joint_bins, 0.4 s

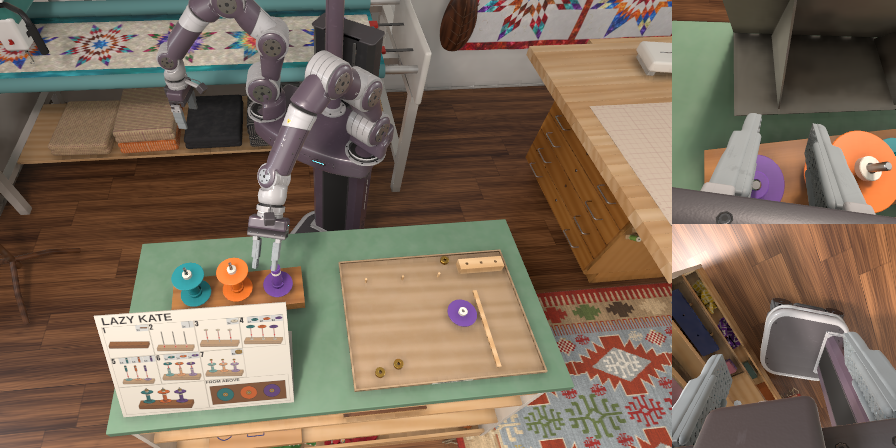R joints 58 -16 45 109 0 42 10, 205 -418 1030, 0 0 -100, -93 -38 0, 94. L joints -13 19 19 104 -94 23 -59, 569 164 1061, 66 25 -71, 38 -93 2, 38. Torso joints 735. Base. Camera 993 588 2021, -53 -28 -80, -50 87 2

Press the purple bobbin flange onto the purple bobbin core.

128 128 128 128 128 128 128 255 165 99 164 140 82 128 175 102 128 128 128 128
